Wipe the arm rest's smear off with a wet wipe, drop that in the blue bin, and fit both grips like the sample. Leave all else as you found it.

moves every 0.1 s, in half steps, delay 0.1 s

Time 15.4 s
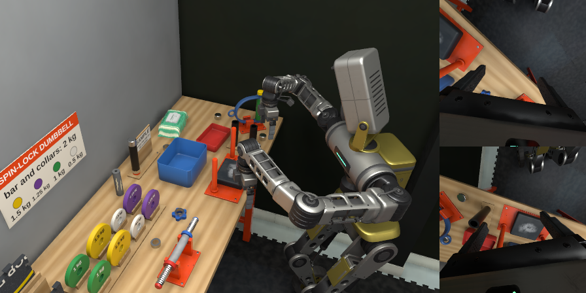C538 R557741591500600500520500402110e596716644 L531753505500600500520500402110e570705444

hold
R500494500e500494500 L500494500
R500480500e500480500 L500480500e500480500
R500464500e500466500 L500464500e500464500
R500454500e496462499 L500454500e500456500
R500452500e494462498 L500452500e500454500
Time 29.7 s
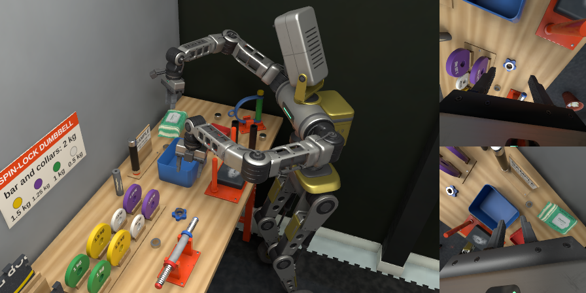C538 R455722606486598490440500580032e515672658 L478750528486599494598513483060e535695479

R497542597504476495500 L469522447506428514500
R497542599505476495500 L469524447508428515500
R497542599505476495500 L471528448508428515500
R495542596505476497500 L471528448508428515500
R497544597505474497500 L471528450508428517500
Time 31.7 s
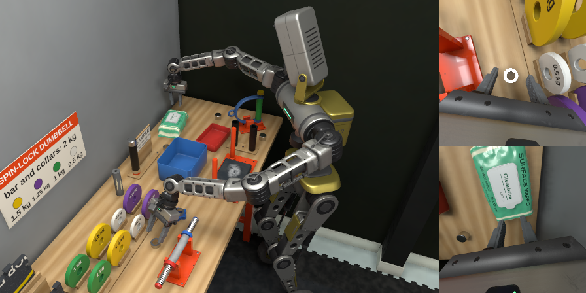C538 R451770684500600500402500520032e521699676 L450782480466588468431500572060e537718479

L500504500
hold
hold
hold
R498518491
R499538483
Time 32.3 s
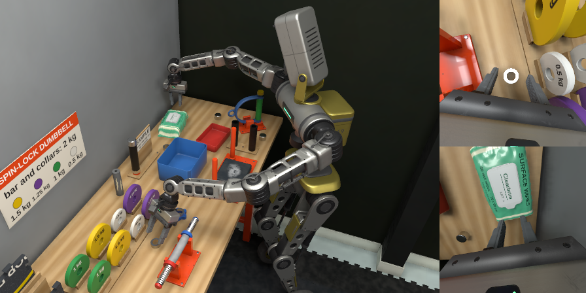C538 R451770684500600500402500520032e521699676 L450783480466588468431500573060e537718479

R498544485
R498540491
R499530498
R500522500
hold
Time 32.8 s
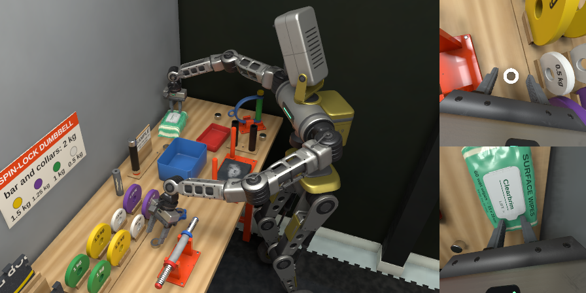C538 R451780681500600500402500520032e519703674 L450783480466588468431500573060e537718479

R500506500500498500496
hold
R500506500500500500496
R500506500500500500496
R500506500500500500496
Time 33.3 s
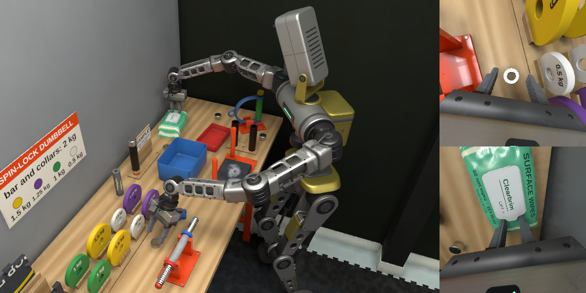C538 R451780681500600500402500519026e519703674 L450783480466588468431500573060e537718479

R500506500500500500496
R500506500500500500496
R500506500500500500496
R500506500500500500496
R500506500500500500496
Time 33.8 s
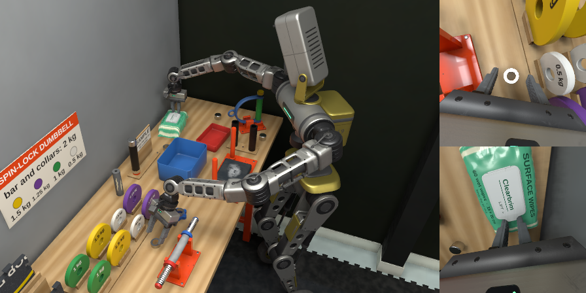C538 R451780681500600500402500519019e519703674 L450783480466588468431500573060e537718479

hold
R500506500500500500496
R500508500
R500512500496500501500
R500518500489500503500
R500520500482500503500
R500522500479500502500
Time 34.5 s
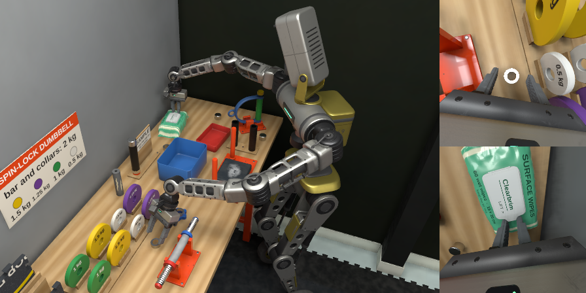C538 R451780681499600495402499519018e519704674 L451783479466588468431500573060e537718479

R502522501478500504500
R502522501478500504500
R502522501482500503500
R501520502487500501500
R502508501
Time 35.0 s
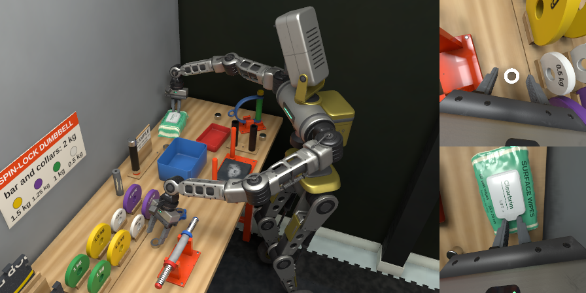C538 R451780681495597478402499519018e520706675 L451783479466588468431500573060e537718479

R500492500500500500500
R499474496504500499500
R499454489509500498500e504464507 Le500500500
R496442476513500498500
R494438463516500496500
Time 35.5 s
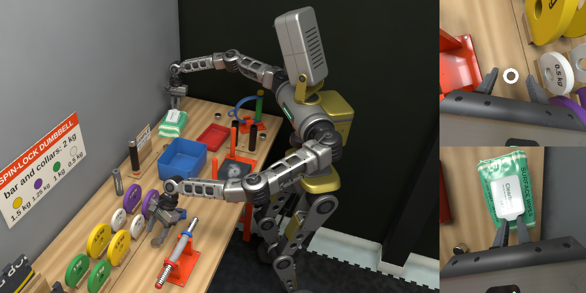C538 R451773679496598482402500519018e522703677 L450783480466588468431500573060e537718479

R492444450516500496500
R488452440516500496500
R486468432515500498500
R485482429515500498500
R489496437513500498500
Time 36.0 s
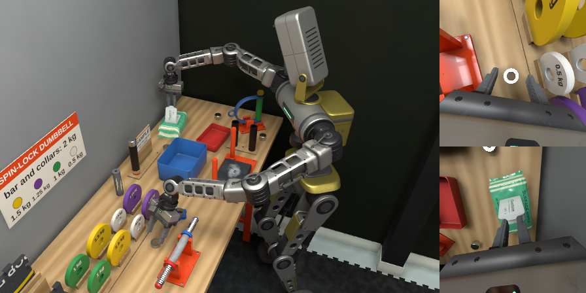C538 R447760662499600499402500519018e518693672 L450783480466588468431500573060e537718479

R492506450509500496500
R496508472505500497500
hold
hold
hold
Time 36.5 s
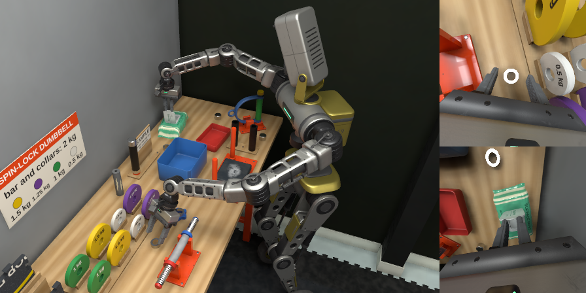C538 R446760655501600504402500519018e515692668 L450783480466588468431500573060e537718479

R499506502500500500514
hold
hold
hold
R501494502
R500478500
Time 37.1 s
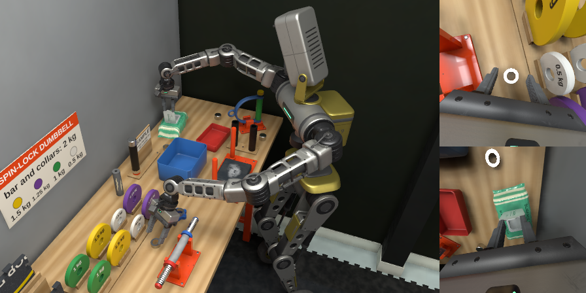C538 R446760655501600504402500519032e515692668 L450783480466588468431500573060e537718479

R500476506496500501500
R505492526489500503500
R510520546480500503500
R511546557474500505500
R508556550474500505488
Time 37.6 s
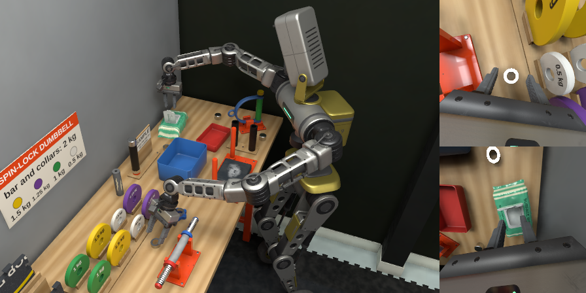C538 R448761663498600491402500519032e520695674 L450783480466588468431500573060e537718479

R507552533480500505500
R504540516487500502500
R500528506
R498518501
hold
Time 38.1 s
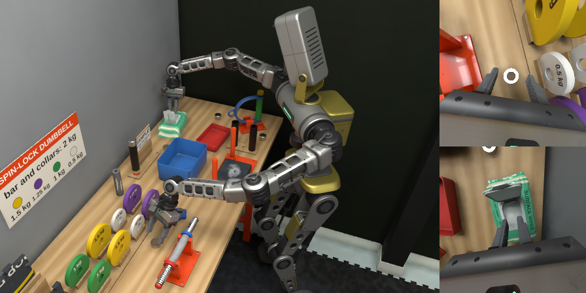C538 R449771668496598480402500519020e521700676 L450783480466588468431500573060e537718479

hold
hold
R500520494499500502500
R498540491
R498546493
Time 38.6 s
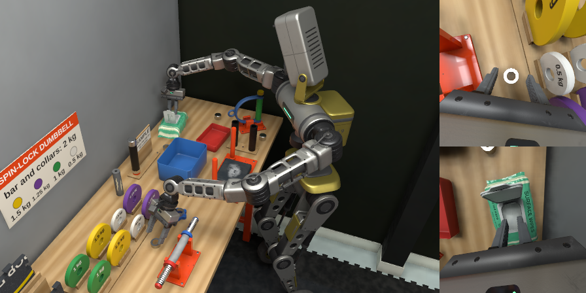C538 R449774667496598480402500519020e521701676 L450783480466588468431500573060e537718479

R499538498
R500528500
R500518500
R501510498
hold
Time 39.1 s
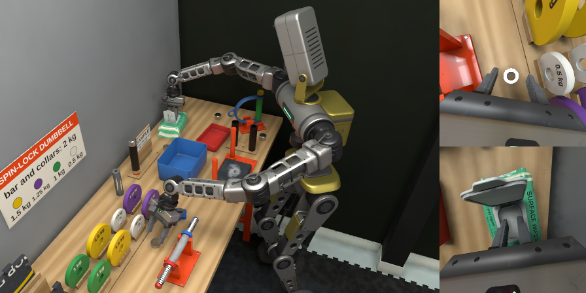C538 R448782667495598480402499519020e519705674 L450783480466588468431500573060e537718479

R500502500
R500502500500500500490
R500500500500500500490
R500500500500502500493
R500500500500502500495
R500500500500500500500
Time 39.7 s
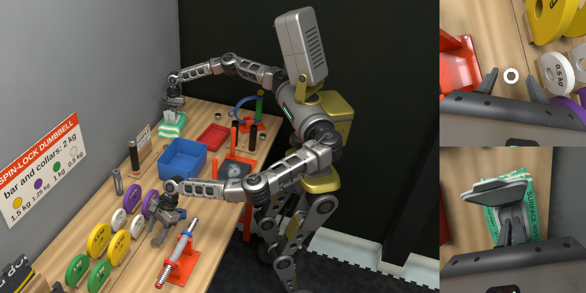C538 R448782667495598480402500520003e519705674 L450783480466588468431500573060e537718479

hold
hold
R500478500e499482502
R500454500
R500440500
R500434500
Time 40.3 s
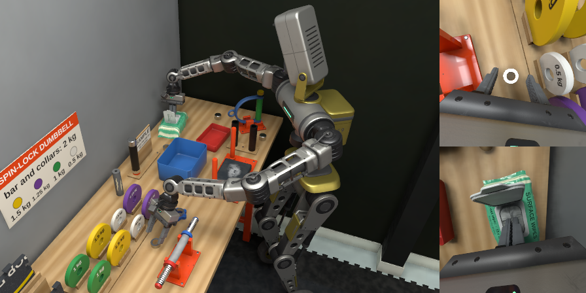C538 R448777667495598480402499520003e520702675 L450783480466588468431500573060e537718479

R499420502
R500408500
R500404500
R501406498
R500406500
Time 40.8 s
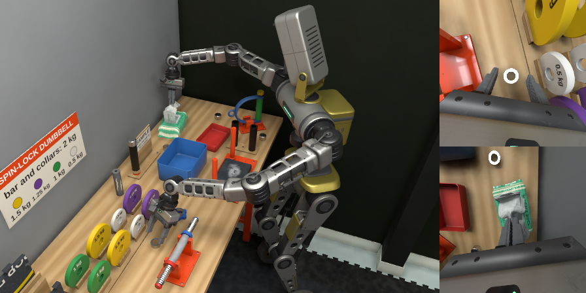C538 R448755667495598480402499520003e523694677 L450783480466588468431500573060e537718479

R500404500
R500404500
R500410500e493460479
R500426500e492466477 Le498498499
R500446500
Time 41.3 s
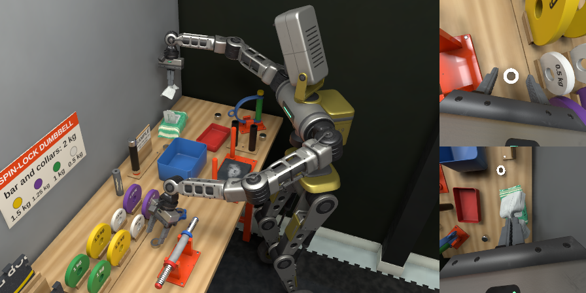C538 R448730667495598480402499520003e522685675 L450783480466588468431500573060e537718479

R500472500
hold
hold
hold
hold
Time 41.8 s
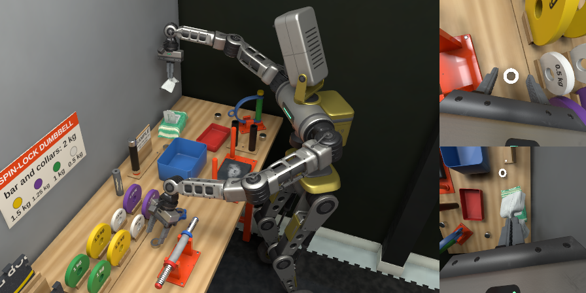C538 R448722667495598480402499520003e522682673 L450783480466588468431500573060e537717479

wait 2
R528494489501496498500
R559486475502494499500
R579482458502492501500
R586484441502490501500
R581488428502488499500
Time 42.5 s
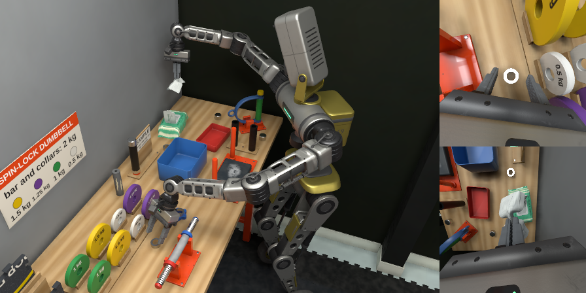C538 R459720662496598481401499516003e530683681 L450783480466588468431500573060e537718479

R573490419502490499500
R569492414502490499500
R567492411503490497500e508490502
R566490409503490497500e501482496
R562490407502492499500e493480490
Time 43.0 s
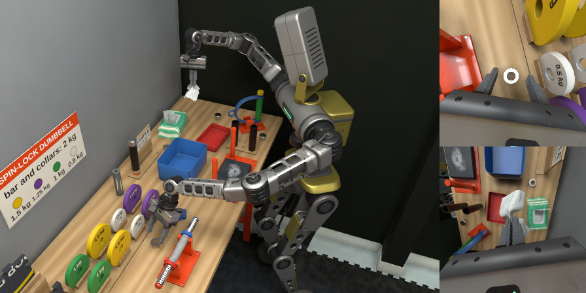C538 R479717640498599484400499506003e537685686 L450783480466588468431500573060e537717479

R560492407502492499500e486476484
R559492404502490499500e478470475
R557494404501490498500e474464468
R555500403501492498500e471462463
R555508403502492501500e467462455
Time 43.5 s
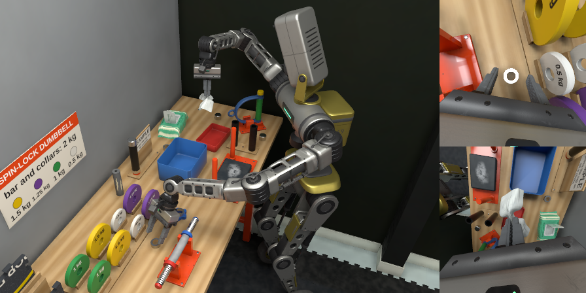C538 R495715615500599487400500498003e533678681 L450783480466588468431500573060e537718479

R554516405502490501500e465462448
R557526410502490499500e466464444
R561538418502490499500e467470443
R565550431500490500500e470478446
R570558445500492500500e473484451
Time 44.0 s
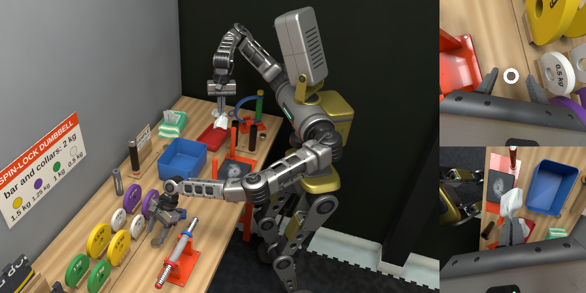C538 R510721590501600490401500489003e524668666 L450783480466588468431500573060e537718479

R562554464500492500500e479490458
R550550479502494499500
R529552492501496498500
R511562497
R502578501
